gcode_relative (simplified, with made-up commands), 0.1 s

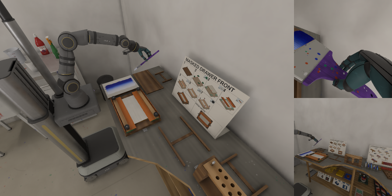R 620 -9 214, 35 -43 -83, 86 50 10, 27, tips 12 20 104, 18 59 105, 4 61 105. Base. Camera 228 -822 703, 29 65 -71, 89 -45 -5

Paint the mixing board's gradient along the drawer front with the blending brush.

G91 G1 X-0.2 Y-1.4 Z1.1 A0.0 B0.4 C-1.5 S12.1
M100 (thumb) 0.4 -1.1 0.0
M100 (index) 0.8 0.9 -0.8
